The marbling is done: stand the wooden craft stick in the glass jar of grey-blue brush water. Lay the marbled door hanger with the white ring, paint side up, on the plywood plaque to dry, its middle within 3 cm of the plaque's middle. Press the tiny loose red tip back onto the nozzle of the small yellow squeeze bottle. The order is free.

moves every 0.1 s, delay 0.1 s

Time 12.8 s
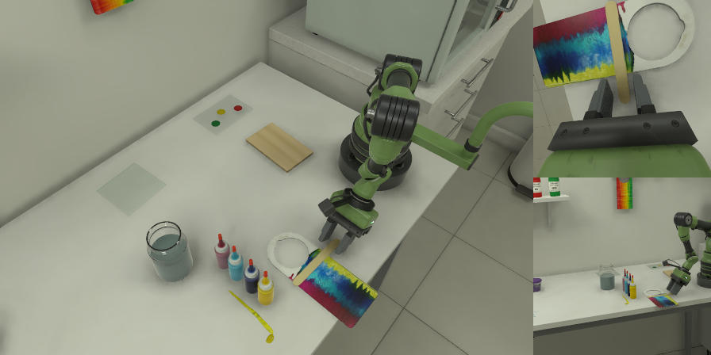C550 R534694360460582459428500569034

hold
R500500500500500500481
hold
hold
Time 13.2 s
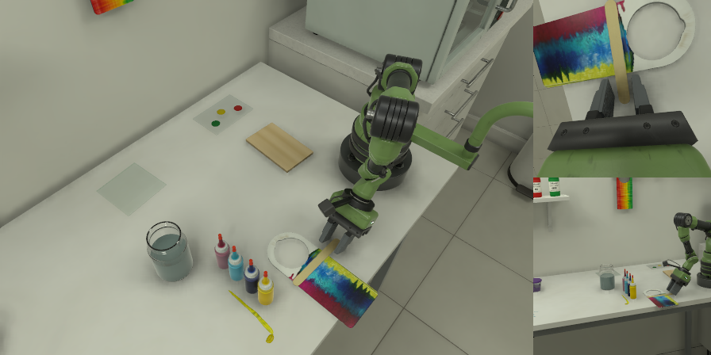C550 R534694360460582459428500569017

hold
hold
R500500500500500500497
R500500500500500500497
R500500500500500500497
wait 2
R500491499499501500500
R500481495498502499500
R498472482493504495500
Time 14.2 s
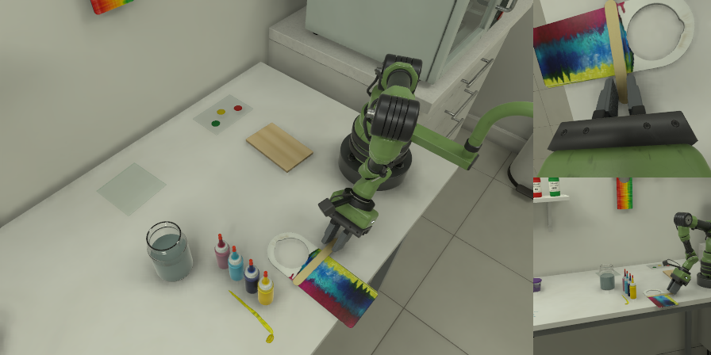C550 R534692359460582458429501570017

R497468467488507491500
R494465455483510487500
R492462449481512485500
R487460450480515485500
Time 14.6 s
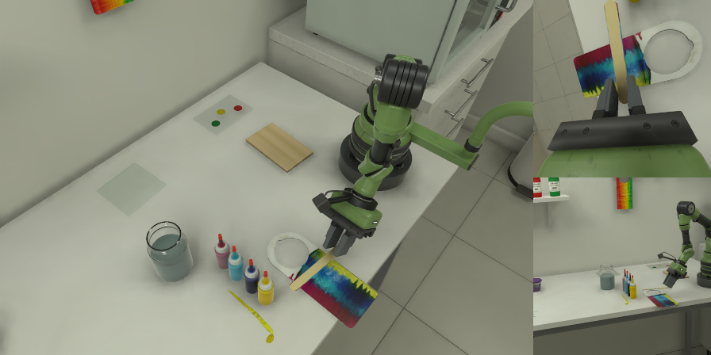C550 R532680346466579448438522575017

R482460455481519485500
R476462463482522485500
R472464471483524485500
R469467478484525485500
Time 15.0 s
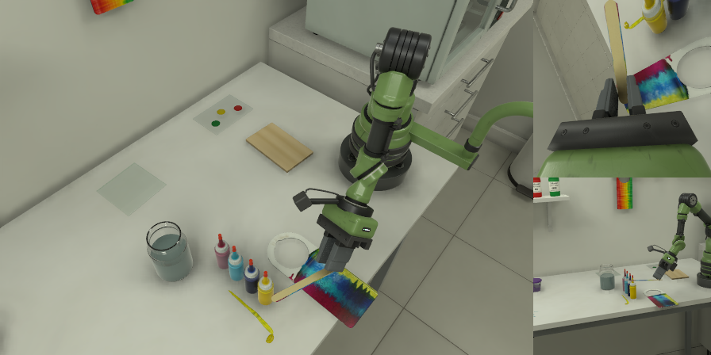C550 R524667332466572440464549580017

R467469484485525485500
R466472489486525485500
R465473494487525485500
R464476497488525484500
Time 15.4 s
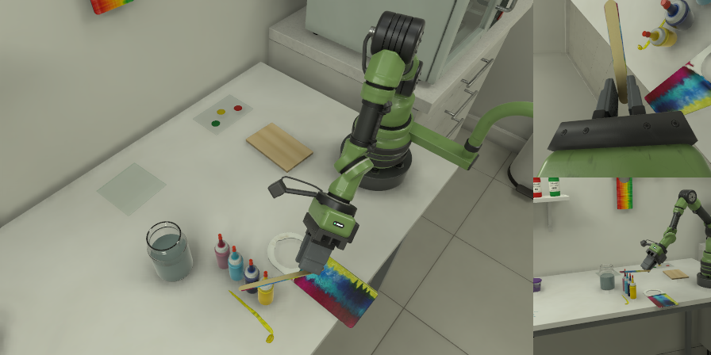C550 R513657328460569439498566575017

R463477499488525483500
R462479501488525483500
R462479503488525483500
R461480505488525483500
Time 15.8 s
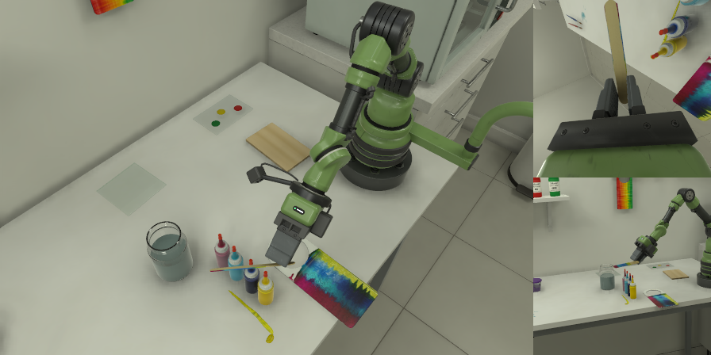C550 R500649328456569442534572560017

R461480506487525483500
R461481507487525483500
R462481508487524483500
R462482509487524483500
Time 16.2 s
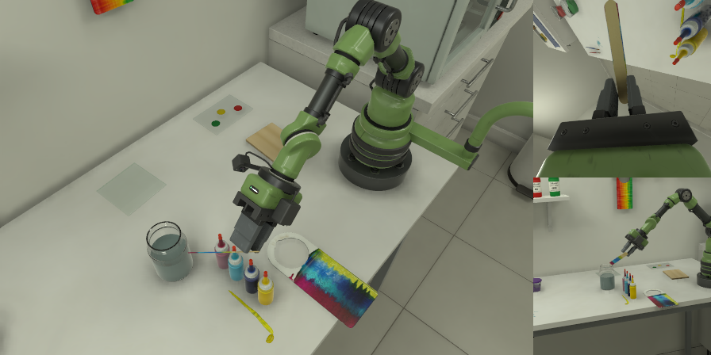C550 R486642330454569445563570534017

R462482510487524483500
R462483511486524483500
R463483511486524483500
R464485512485524483500
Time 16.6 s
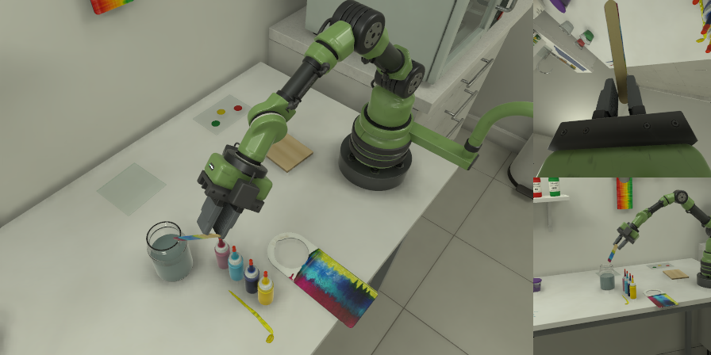C550 R473636334453570447582557502017

R465486512485523483500
R466488513485523483500
R467490514486523482500
R468493515486523482500
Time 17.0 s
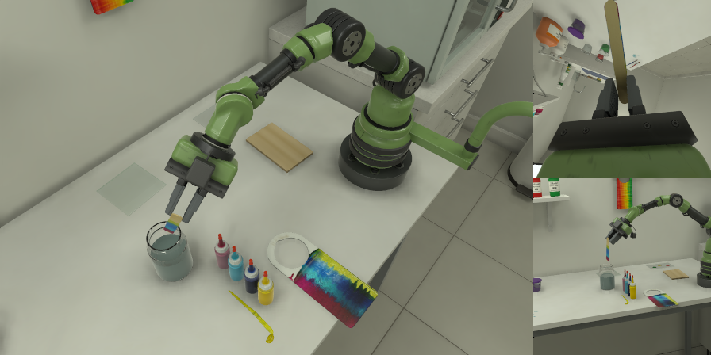C550 R461631338453571447588536469017

R469496516485523483500
R471500516485522484500
R473503515486520485500
R479505512489516488500
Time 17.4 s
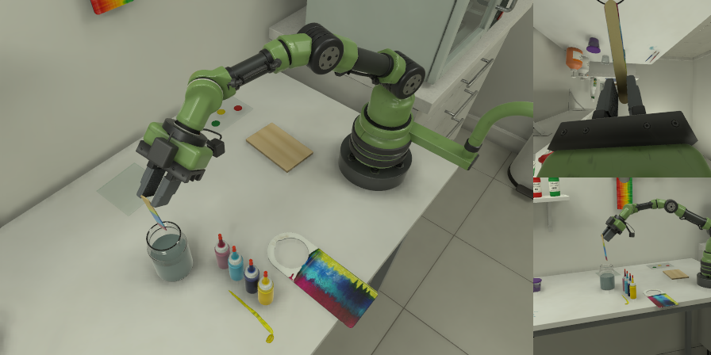C550 R451631344453571447581511442017

R486504509492512491500
R493502505
R497501502
hold
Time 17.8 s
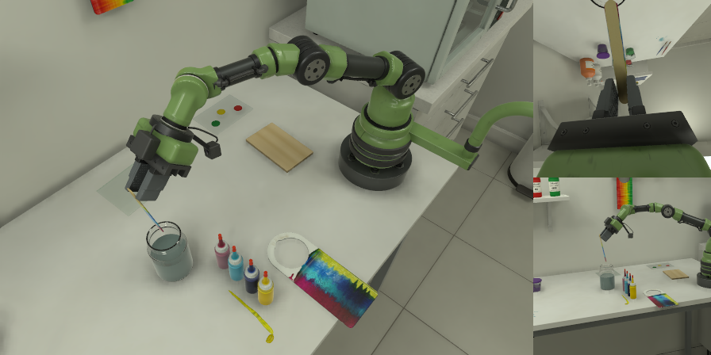C550 R447632346453571447575500434017

hold
hold
R499509499
R499520499
R499535499500499500500
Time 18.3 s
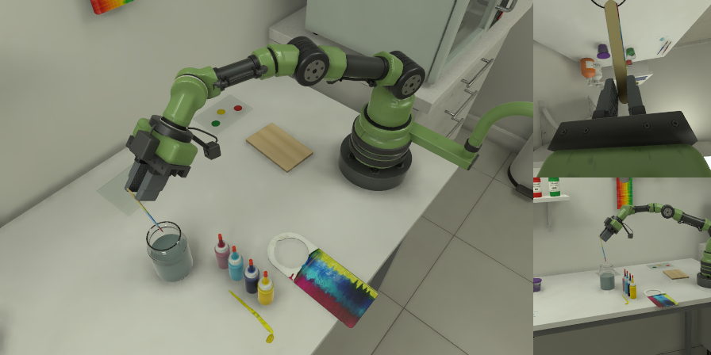C550 R447633346453571447575500434017

R500543500
R501547501
R501546501499500500500
R501544502
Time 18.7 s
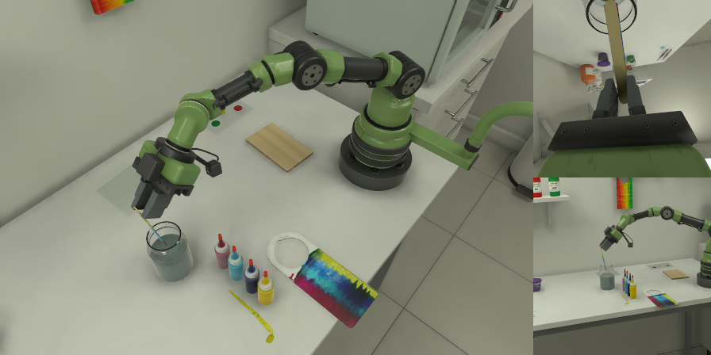C550 R447648346454571447575500434017

R501542502
R502536503501501500500
R502528503
R501517502
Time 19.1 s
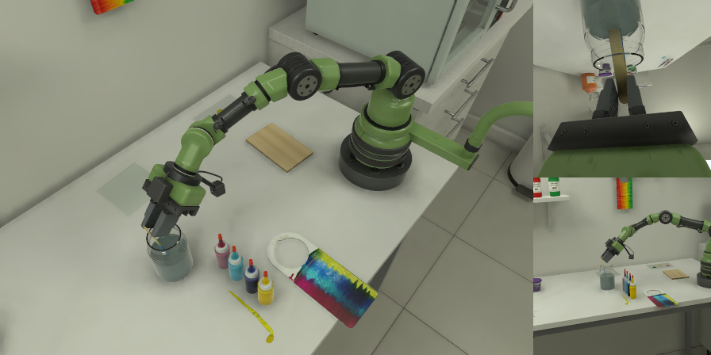C550 R447662347453570447575500434017

hold
R500502501
hold
hold
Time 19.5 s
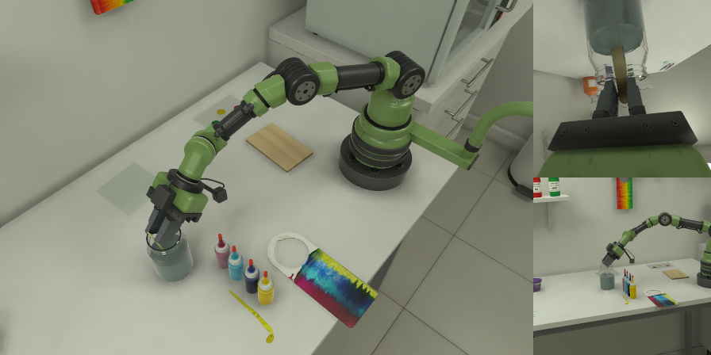C550 R448665347453571447575500434017

R500500500500500500509
hold
hold
hold
